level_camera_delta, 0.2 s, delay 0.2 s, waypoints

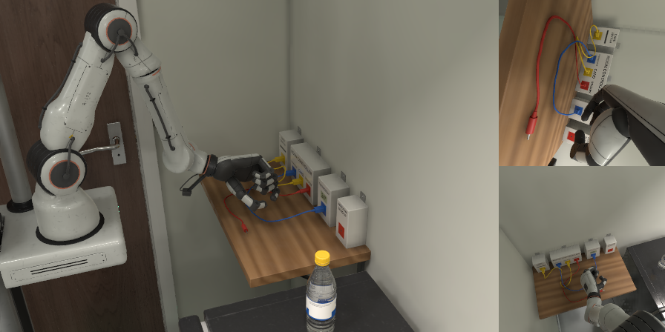R 31 852 1351, 68 48 -55, 62 3 78, 12, tips 25 43 154, 25 91 156, 9 61 105, -14 57 94, -30 55 85. Base. Camera 936, -2 47 88, 100 4 0

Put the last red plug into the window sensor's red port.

R465499495497534496501t500499500i500500500m500501500r500500500l500501499 B500500500
